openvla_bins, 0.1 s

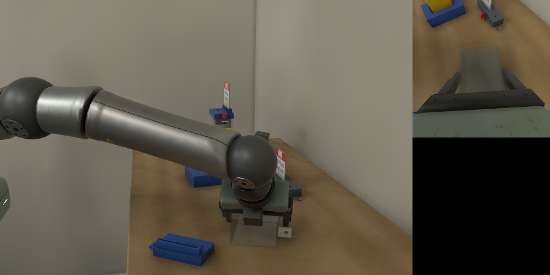R 96 151 796, 15 52 84, 98 4 -19, 95. Camera 371, -1 -97 -24

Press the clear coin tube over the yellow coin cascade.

128 129 130 128 128 128 221
